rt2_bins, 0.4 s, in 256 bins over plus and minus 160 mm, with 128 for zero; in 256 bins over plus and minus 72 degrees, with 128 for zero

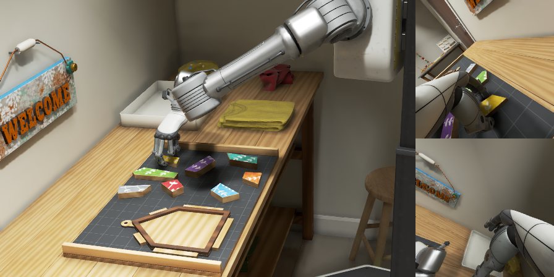R 587 61 500, 0 0 -100, 100 0 0, 104, tips 9 -10 133, 25 112 135, 7 113 135, -11 113 131. L 596 252 31, 0 1 -100, -7 -100 -1, 46, tips 13 -19 134, 26 -82 135, 7 -82 135, -11 -44 72. Camera -434 1804 890, 46 -80 -40, -88 -47 -6

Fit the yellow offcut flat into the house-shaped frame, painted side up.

0 128 128 128 128 128 128 0 128 128 128 128 128 128 128 128 128 128 128 128 128 128 128 128 128 128 177 129 124 128 128 133 128 128 134 128 128 128 128
